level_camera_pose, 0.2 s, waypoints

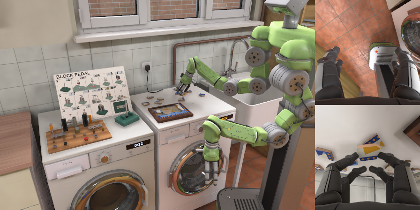R 168 692 1672, -31 92 24, -60 1 -80, 42, tips 19 -27 147, 18 31 147, -18 11 142, -18 -10 142. L 237 792 911, 0 100 0, 5 0 100, 126, tips 18 74 147, 18 -74 147, -18 -74 147, -18 74 147. Base. Camera 1603, 0 43 90, 100 1 0
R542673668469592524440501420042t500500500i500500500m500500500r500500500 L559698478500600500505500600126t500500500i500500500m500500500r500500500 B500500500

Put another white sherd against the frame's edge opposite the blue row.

R531673654476592531421500439027t500517495i500476493m500497499r500503499
